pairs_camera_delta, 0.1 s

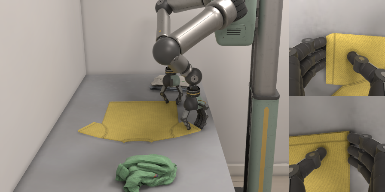R 148 23 2150, 6 94 33, 100 -4 -7, 35, tips 0 -27 145, 23 26 147, 0 26 147, -23 26 147. L 223 133 1835, 5 93 35, -88 21 -43, 35, tips 0 27 144, 23 -26 146, 0 -26 147, -23 -26 146. Base. Camera 763, -3 -94 -33

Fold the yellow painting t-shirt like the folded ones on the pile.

R: position x=+1 y=+3 z=+1 rotation rx=+0.2 ry=+0.3 rz=-1.0 grip=-16 thumb thumb_x=+0 thumb_y=+13 thumb_z=-4 index index_x=+0 index_y=-7 index_z=-2 middle middle_x=+0 middle_y=-7 middle_z=-2 ring ring_x=+0 ring_y=-7 ring_z=-2 | L: position x=+1 y=+2 z=+1 rotation rx=+0.5 ry=+0.2 rz=-0.8 grip=-29 thumb thumb_x=+0 thumb_y=-20 thumb_z=-7 index index_x=+0 index_y=+11 index_z=-3 middle middle_x=+0 middle_y=+11 middle_z=-3 ring ring_x=+0 ring_y=+11 ring_z=-3 | base forward=+0 left=+0 turn_left=+0.0
